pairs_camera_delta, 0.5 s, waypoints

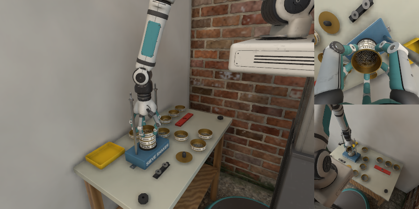R -48 115 813, 5 93 37, -80 -19 57, 76, tips 0 -46 146, 44 -14 147, 28 36 146, -26 37 146, -44 -14 146. Base. Camera 543, -4 -93 -37

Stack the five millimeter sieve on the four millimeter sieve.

position x=+0 y=+2 z=+1 rotation rx=+0.0 ry=-0.1 rz=+0.1 grip=+10 thumb thumb_x=+0 thumb_y=-5 thumb_z=+0 index index_x=+5 index_y=-2 index_z=+0 middle middle_x=+3 middle_y=+4 middle_z=+0 ring ring_x=-3 ring_y=+4 ring_z=+0 little little_x=-5 little_y=-2 little_z=+0 | base forward=+0 left=+0 turn_left=+0.0
